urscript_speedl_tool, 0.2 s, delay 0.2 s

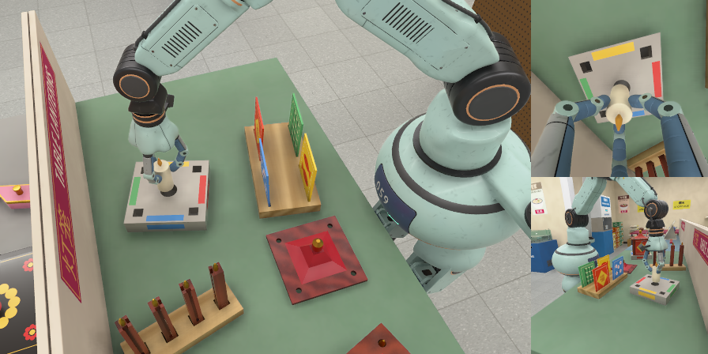R -217 718 596, -3 100 -1, 75 2 -66, 31, tips 0 -23 146, 20 11 146, -20 11 146. Base. Camera 1630, 0 78 62, 100 -1 0

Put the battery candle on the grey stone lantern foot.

speedl(in_tool([0.009, 0.002, 0.041, 0.01, 0.05, 0.00]), a=5)
rq_move(227)
set_thumb([0.000, 0.000, 0.000])
set_index([0.000, 0.000, 0.000])
set_middle([0.000, 0.000, 0.000])
set_base([0.000, 0.000, 0.00])
